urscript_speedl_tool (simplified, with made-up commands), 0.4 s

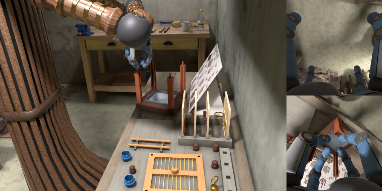R -46 413 1209, 2 100 0, 43 -1 90, 32, tips 0 -26 179, 27 1 179, 0 26 178, -27 0 179. L -72 568 2072, 0 100 0, 62 0 -79, 195, tips 0 110 179, 110 0 179, 0 -110 179, -110 0 179. Camera 673, -3 44 90, 100 7 0

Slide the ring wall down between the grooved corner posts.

right: speedl(in_tool([-0.227, -0.054, 0.000, 0.01, 0.02, 0.27]), a=5)
right: rq_move(210)
right: set_thumb([0.000, -0.003, 0.001])
right: set_index([-0.001, -0.002, 0.000])
right: set_middle([0.000, 0.000, 0.000])
right: set_ring([0.000, 0.000, 0.000])
left: speedl(in_tool([0.000, 0.001, -0.001, 0.00, 0.00, 0.00]), a=5)
left: rq_move(0)
left: set_thumb([0.000, 0.000, 0.000])
left: set_index([0.000, 0.000, 0.000])
left: set_middle([0.000, 0.000, 0.000])
left: set_ring([0.000, 0.000, 0.000])
